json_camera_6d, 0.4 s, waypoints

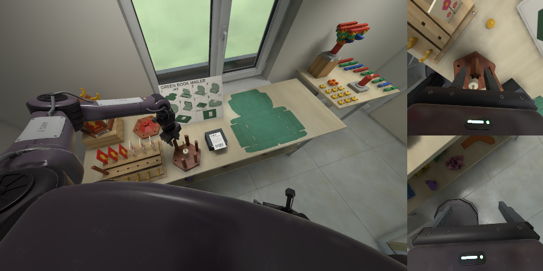R 293 314 608, 7 21 98, 97 19 -11, 110. L -169 32 782, 0 52 85, 56 -71 44, 42. Base. Camera 822, 0 -52 -85
{"right": {"position": [0.293, 0.314, 0.608], "rotation": [0.211, -0.960, 0.186, 0.975, 0.192, -0.113], "gripper": 0.110}, "left": {"position": [-0.169, 0.032, 0.782], "rotation": [-0.832, -0.474, 0.290, 0.555, -0.708, 0.436], "gripper": 0.042}, "base": [0.000, 0.000, 0.000]}

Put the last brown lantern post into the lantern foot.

{"right": {"position": [0.293, 0.315, 0.608], "rotation": [0.211, -0.960, 0.186, 0.975, 0.192, -0.112], "gripper": 0.110}, "left": {"position": [-0.179, 0.018, 0.750], "rotation": [-0.837, -0.472, 0.277, 0.547, -0.714, 0.438], "gripper": 0.042}, "base": [0.000, 0.000, 0.000]}
